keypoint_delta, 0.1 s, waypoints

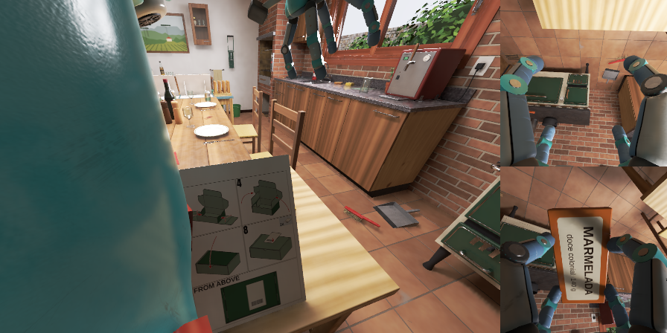R 444 -2 -185, 26 88 39, -7 -39 92, 81, tips 0 -50 123, 42 0 123, 0 44 123, -47 0 123. L 133 -4 345, 47 88 5, -78 38 50, 114, tips 0 64 123, 64 0 123, 0 -64 123, -64 0 123. Base. Head 60 33. Camera 1189, 0 54 84, 100 0 0

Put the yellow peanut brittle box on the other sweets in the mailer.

R500500500500493513503505486t500517499i472506492m496470492r533506492 L500500500497501502504498497t500500500i501500500m500499500r500500500 B506501478 E498500
